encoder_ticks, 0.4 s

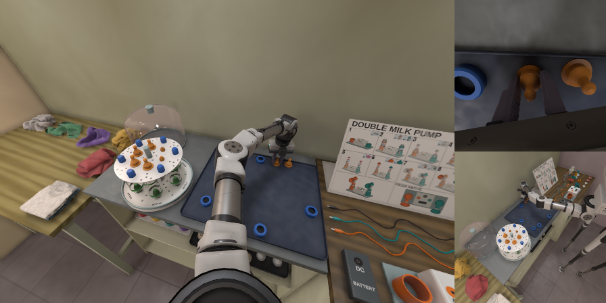R joints -2 88 98 52 -94 -83 -46, 856 -273 23, 0 0 -100, -6 -100 0, 26. Torso joints 688. Base. Camera 254 -2 627, 75 -2 -66, -3 -100 0
2025,3052,3167,2641,980,1109,1520,26,688,0,0,2048

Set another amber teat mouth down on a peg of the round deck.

1927,3092,3140,2756,973,1073,1505,23,688,0,0,2048
